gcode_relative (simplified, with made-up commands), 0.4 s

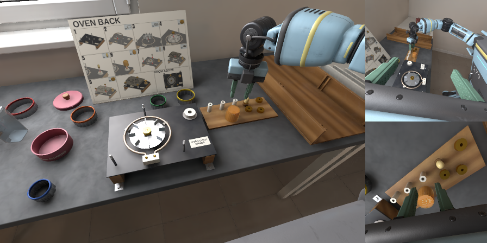R 614 -334 883, -1 0 -100, -43 -90 0, 36. L 498 208 1220, 0 -95 -33, -100 0 0, 110. Base. Head -14 49. Camera 198 -20 1285, 64 -16 -75, -25 -97 0

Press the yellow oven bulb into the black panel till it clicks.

T1 G91 G1 X9.6 Y-45.7 Z-4.0 A0.3 B-0.1 C4.1 S29.4
